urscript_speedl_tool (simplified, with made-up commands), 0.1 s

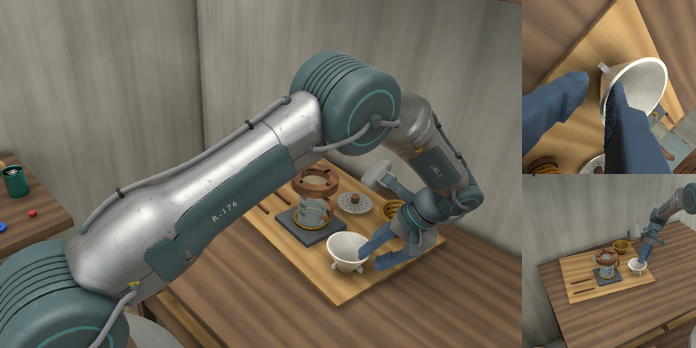R 240 686 715, -48 85 21, -78 -52 34, 24. Base. Camera 757, 1 56 83, 100 -2 0

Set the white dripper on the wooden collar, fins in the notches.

speedl(in_tool([0.001, 0.004, 0.008, 0.00, 0.00, 0.00]), a=5)
rq_move(187)
set_base([0.000, 0.000, 0.00])
